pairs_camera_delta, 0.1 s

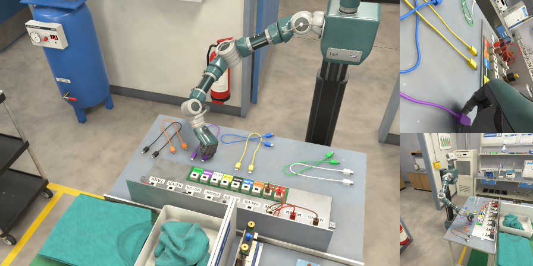R 31 98 1637, -13 87 47, 81 37 -46, 6, tips 15 30 125, 16 58 126, 7 44 64, -10 41 57, -22 41 52. Base. Camera 2003, -5 -73 -68

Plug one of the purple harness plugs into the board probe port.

position x=+1 y=+2 z=+0 rotation rx=-0.9 ry=+1.8 rz=+2.6 grip=-6 thumb thumb_x=+2 thumb_y=+10 thumb_z=-2 index index_x=+1 index_y=-7 index_z=-2 middle middle_x=+0 middle_y=+1 middle_z=+0 ring ring_x=+0 ring_y=+0 ring_z=+0 little little_x=+0 little_y=+0 little_z=+0 | base forward=+0 left=+0 turn_left=+0.0
